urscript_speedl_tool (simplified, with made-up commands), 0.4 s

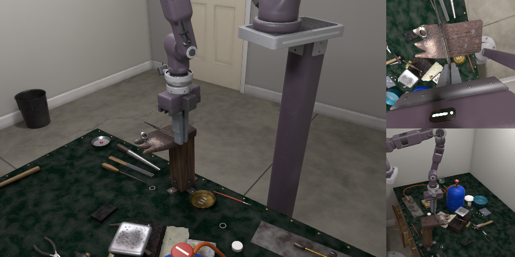R -38 469 750, 0 100 0, 66 0 75, 7. Camera 708, -1 50 86, 100 1 0

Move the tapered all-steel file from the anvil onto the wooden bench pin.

speedl(in_tool([0.002, 0.005, 0.033, 0.00, -0.01, 0.00]), a=5)
rq_move(200)
